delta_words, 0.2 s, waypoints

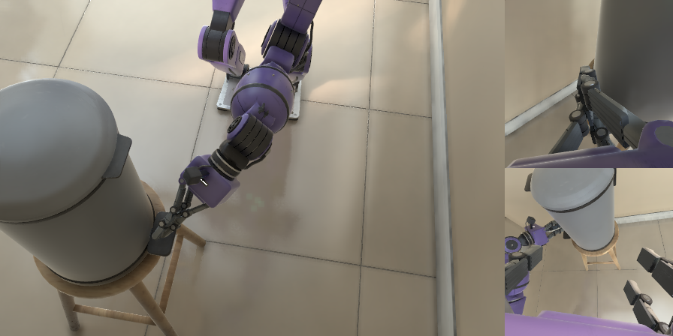R -350 551 646, 7 73 -68, -88 36 30, 128. L -161 857 329, -66 53 -54, -72 -22 66, 0. Camera 1402, 1 88 48, 100 -1 0

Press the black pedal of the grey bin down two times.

R right 0 L right 1 down 18 tipaway 0 open 1
